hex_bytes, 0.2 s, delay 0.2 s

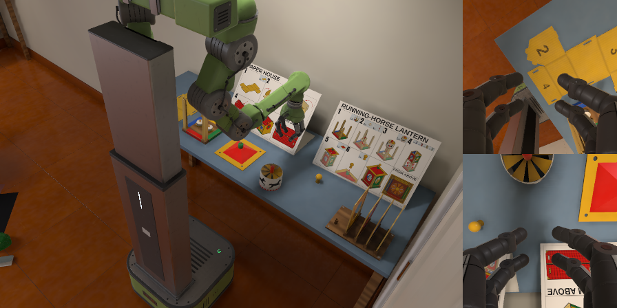R 274 974 1189, -1 100 1, -77 -1 64, 28, tips 18 -22 146, 18 22 147, -18 22 146, -18 -22 147. L -373 878 1616, 0 100 0, 95 0 32, 39, tips 18 28 146, 18 -27 147, -18 -27 147, -18 27 147. Base. Camera 1160, 3 68 74, 100 -4 0

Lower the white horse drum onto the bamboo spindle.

8047F6803800800800C72800800800800800800800800800800800800800800800800800800B09800800800800800800800800800800800800800800800
